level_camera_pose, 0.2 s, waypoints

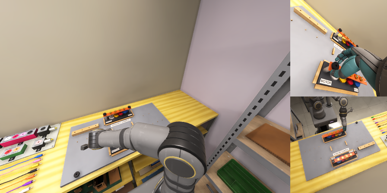R -207 527 332, 0 100 3, -12 -3 99, 30, tips 13 18 104, 19 60 105, 5 60 106. Base. Camera 624, 0 55 83, 100 0 0
R448632333500600503488497599030t500500500i500500500m500500500 B500500500

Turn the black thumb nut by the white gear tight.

R448632333498600503433496574030t500501500
